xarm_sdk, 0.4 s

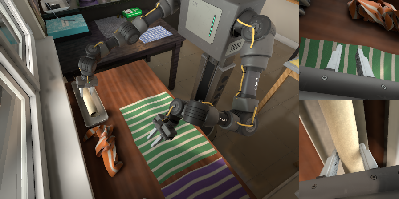R 774 -185 865, 32 0 -95, 95 -3 32, 43. L 603 301 909, 64 -4 -76, -6 -100 0, 30. Camera 783 602 1606, -32 -57 -76, -86 51 -1
right.set_servo_cartesian([774.1, -185.1, 864.7, 161.3, -0.3, 88.5])
right.set_gripper_position(335)
left.set_servo_cartesian([603.0, 300.8, 909.5, -180.0, -40.2, -3.2])
left.set_gripper_position(232)

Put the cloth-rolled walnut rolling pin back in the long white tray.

right.set_servo_cartesian([785.0, -184.8, 867.6, 156.1, 0.1, 88.1])
right.set_gripper_position(258)
left.set_servo_cartesian([602.8, 301.2, 909.5, -180.0, -40.2, -3.3])
